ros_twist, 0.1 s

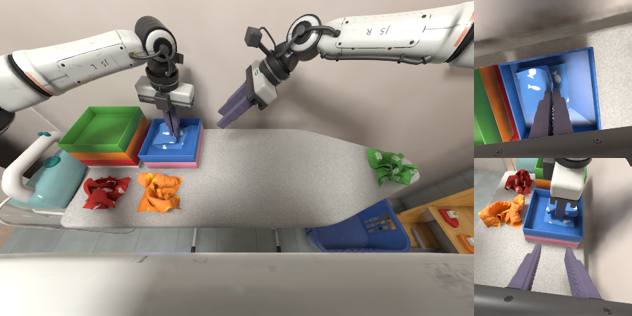R 505 41 1031, -1 68 -74, 100 0 -1, 44. L 513 205 965, 1 18 -98, -3 -98 -18, 3. Base. Head 0 55. Camera 142 0 1341, 57 0 -82, 0 -100 0

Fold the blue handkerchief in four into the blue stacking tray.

right_twist: {linear: {x: 0.000, y: 0.000, z: 0.000}, angular: {x: 0.00, y: 0.00, z: 0.00}}
right_gripper: {position: 0.044}
left_twist: {linear: {x: -0.004, y: -0.013, z: -0.034}, angular: {x: 0.03, y: 0.00, z: 0.01}}
left_gripper: {position: 0.006}
cmd_vel: {linear: {x: 0.000, y: 0.000}, angular: {z: 0.00}}
head: {pan: 0.00, tilt: 0.00}
